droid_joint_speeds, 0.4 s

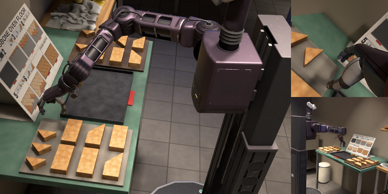R joints 86 32 -108 87 50 -52 79, 604 -96 876, 0 7 -100, 100 -4 0, 59, tips 12 4 105, 20 75 105, 6 75 105, -8 33 55, -18 33 50. Torso joints 663. Base. Camera 424 962 1876, -11 -75 -65, -99 7 8

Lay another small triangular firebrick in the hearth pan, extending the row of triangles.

[-0.15, -1.04, 0.17, -1.08, 0.10, -0.63, 0.68, 0.27, 0.000, 0.000, 0.000, 0.000, 0.000, 0.000, 0.000, 0.000, 0.000, 0.000, 0.000, 0.000, 0.000, 0.000, 0.000, 0.003, 0.000, 0.000, 0.000]
